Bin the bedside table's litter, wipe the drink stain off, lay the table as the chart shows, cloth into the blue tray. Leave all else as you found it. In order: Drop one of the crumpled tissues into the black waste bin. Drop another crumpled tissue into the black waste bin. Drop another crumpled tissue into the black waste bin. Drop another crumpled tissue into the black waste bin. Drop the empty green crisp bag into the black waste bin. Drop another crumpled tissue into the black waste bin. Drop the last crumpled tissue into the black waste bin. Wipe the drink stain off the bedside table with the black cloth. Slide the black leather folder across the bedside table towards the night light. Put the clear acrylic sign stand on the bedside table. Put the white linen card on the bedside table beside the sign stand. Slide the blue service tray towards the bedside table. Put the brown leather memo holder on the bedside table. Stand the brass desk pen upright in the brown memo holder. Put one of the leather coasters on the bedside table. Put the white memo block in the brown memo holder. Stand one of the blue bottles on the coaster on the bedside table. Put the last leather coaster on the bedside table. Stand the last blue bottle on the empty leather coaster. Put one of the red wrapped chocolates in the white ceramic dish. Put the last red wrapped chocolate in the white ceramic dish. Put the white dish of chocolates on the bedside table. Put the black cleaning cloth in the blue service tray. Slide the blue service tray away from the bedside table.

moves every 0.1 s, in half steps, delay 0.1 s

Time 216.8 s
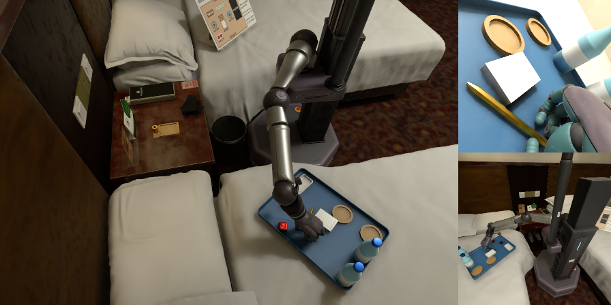C554 R569756346498599486592497462007t517531606i518563608m506543574r490540566l478539560e542686446

Rt500502500i501494500
Ri501495500
Rt500502500i500495500
Rt500502500i500495500
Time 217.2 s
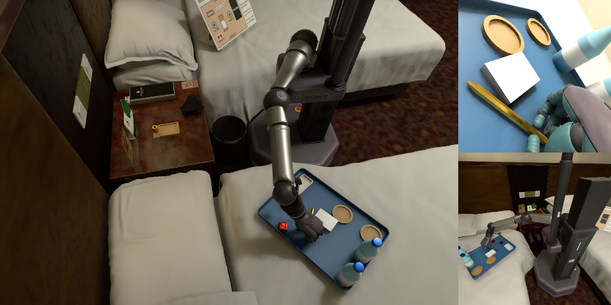C554 R569756346498599486592497462001t517534606i519558608m506543574r490540566l478539560e542686446

Rt500499500i500499500
Rt500500499i500498499m500500499r500500498l500500498
Rm500500497r500500497
Rt500502499r500500497l501500497
